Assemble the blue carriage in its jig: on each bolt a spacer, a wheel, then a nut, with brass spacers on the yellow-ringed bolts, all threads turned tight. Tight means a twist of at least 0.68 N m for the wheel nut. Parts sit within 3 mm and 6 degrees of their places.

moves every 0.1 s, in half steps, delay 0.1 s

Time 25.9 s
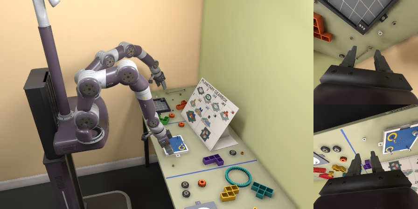C532 R517734510539592507481500598031e469616500 L509734690527592527430500571053e453640635

hold
B503500500
B510500500
B521500500
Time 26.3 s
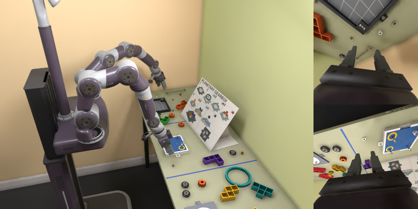C532 R518733510539592507481500598031e471616500 L510733691528592527430500571053e455640636

B532500500
B542499500
B550499500
B556500500
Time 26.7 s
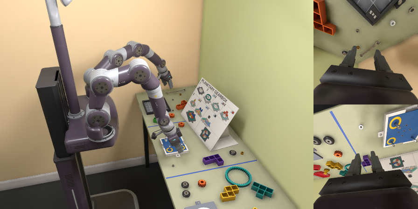C532 R535734514539592507481500598031e488617504 L527734695528592527430500571053e471640639

B559500500
R498498499 B560499499
B559499499
B557499500
